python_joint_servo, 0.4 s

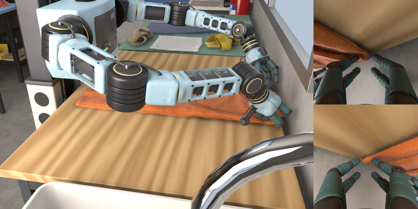R joints 79 38 -84 73 -87 43 74, 676 -126 869, 49 49 -72, -71 70 0, 26, tips 19 -21 131, 19 21 131, -19 21 131, -19 -21 131. L joints 79 37 -83 70 -86 44 72, 683 133 869, 49 -49 -72, 71 71 0, 25, tips 18 21 131, 19 -20 131, -19 -20 132, -19 20 132. Torso joints 604. Base. Camera 498 -976 1335, -19 86 -47, 98 21 -1
right.servo_j([1.385, 0.666, -1.475, 1.273, -1.519, 0.758, 1.299])
right.gripper.move(0.026)
right.move_thumb(0.019, -0.021, 0.131)
right.move_index(0.019, 0.021, 0.131)
right.move_middle(-0.019, 0.021, 0.131)
right.move_ring(-0.019, -0.021, 0.131)
left.servo_j([1.374, 0.654, -1.450, 1.225, -1.500, 0.772, 1.249])
left.gripper.move(0.025)
left.move_thumb(0.018, 0.021, 0.131)
left.move_index(0.019, -0.020, 0.131)
left.move_middle(-0.019, -0.020, 0.132)
left.move_ring(-0.019, 0.020, 0.132)
torso.move(0.604)
base.move(0.000, 0.000, 0.000)

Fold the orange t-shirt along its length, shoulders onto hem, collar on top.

right.servo_j([1.383, 0.663, -1.475, 1.267, -1.518, 0.758, 1.295])
right.gripper.move(0.014)
right.move_thumb(0.019, -0.016, 0.130)
right.move_index(0.019, 0.015, 0.129)
right.move_middle(-0.019, 0.015, 0.129)
right.move_ring(-0.019, -0.014, 0.129)
left.servo_j([1.372, 0.654, -1.452, 1.227, -1.503, 0.769, 1.253])
left.gripper.move(0.012)
left.move_thumb(0.018, 0.017, 0.130)
left.move_index(0.019, -0.014, 0.129)
left.move_middle(-0.019, -0.013, 0.130)
left.move_ring(-0.019, 0.013, 0.130)
